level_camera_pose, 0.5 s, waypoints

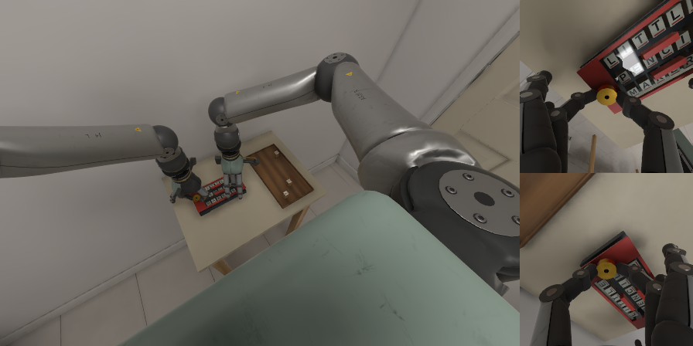R -94 638 407, 1 100 1, -2 1 -100, 21, tips 0 -20 145, 23 79 145, 0 19 147, -23 78 145. L -236 638 319, 1 100 -1, 99 -1 -15, 22, tips 0 21 145, 23 -78 145, 0 -19 147, -23 -82 144. Base. Head -31 56. Camera 1500, 0 83 56, 100 0 0
R477659352501600501498501400021t500500500i500500500m500500500r500500500 L441659330501600499599499485022t500500500i500500500m500500500r500500500 B500500500 E500500

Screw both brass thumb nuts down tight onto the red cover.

R477659352501600501540500408026t500497500m500503500 L441659330501600499596499528028t500504500i500500499m500496500r500499500
